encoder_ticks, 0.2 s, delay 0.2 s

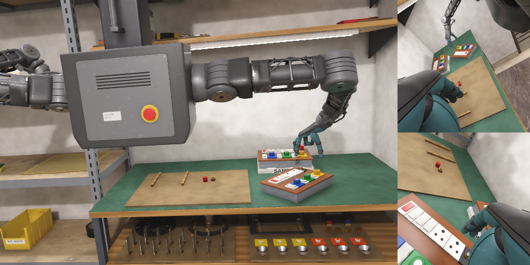R joints 53 94 -78 86 135 -53 -83, 408 -564 139, -1 -1 -100, 61 79 -1, 91, tips 15 -7 124, 23 98 127, 6 100 125, -10 40 66. L joints 70 121 -52 129 144 -82 -66, 261 382 419, 2 1 -100, -18 98 1, 96, tips 15 12 123, 21 -106 124, 4 -106 125, -13 -107 122. Torso joints 468. Base. Camera -923 -302 538, 97 13 -21, 12 -99 -8
2647,3122,1158,3029,3586,1442,1104,91,15,-7,124,23,98,127,6,100,125,-10,40,66,2840,3422,1458,3520,3687,1112,1298,96,15,12,123,21,-106,124,4,-106,125,-13,-107,122,468,0,0,2048

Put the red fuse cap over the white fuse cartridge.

2622,3102,1179,3199,3448,1568,1307,55,15,14,124,23,81,125,6,81,125,-10,40,66,2840,3422,1458,3521,3687,1112,1298,96,15,12,123,21,-106,124,4,-106,125,-13,-107,122,468,0,0,2048
